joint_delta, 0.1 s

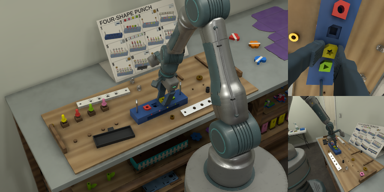R joints 15 25 125 15 20 70, 496 -106 60, 20 4 -98, 97 -18 19, 25. Torso joints 191. Base. Camera -482 761 1174, 60 -47 -65, -64 -77 -4

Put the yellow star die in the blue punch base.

R503496506508494489475 B500500500
